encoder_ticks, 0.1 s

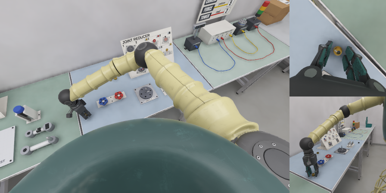R joints 77 -8 66 84 79 68 -32, 547 322 23, 0 -1 -100, 77 63 -1, 42. Torso joints 845. Base. Head -12 60. Camera 116 -13 857, 50 -10 -86, -21 -98 0
2926,1960,2803,3007,2943,2820,1681,42,845,0,0,2048,1913,2725

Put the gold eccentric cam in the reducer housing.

2925,1960,2803,3006,2943,2820,1680,12,845,0,0,2048,1912,2725
